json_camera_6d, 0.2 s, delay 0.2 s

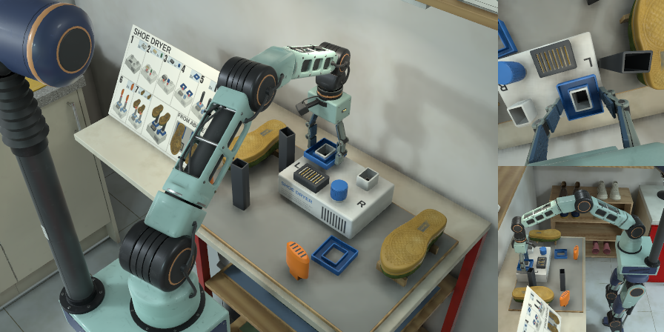R 204 -44 1629, 3 75 66, -70 -46 55, 81. Base. Camera 1187, -3 -74 -67
{"arm": {"position": [0.204, -0.044, 1.629], "rotation": [-0.712, 0.482, -0.511, -0.702, -0.458, 0.545], "gripper": 0.081}, "base": [0.000, 0.000, 0.000]}

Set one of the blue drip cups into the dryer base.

{"arm": {"position": [0.205, -0.037, 1.636], "rotation": [-0.712, 0.482, -0.511, -0.702, -0.458, 0.545], "gripper": 0.076}, "base": [0.000, 0.000, 0.000]}
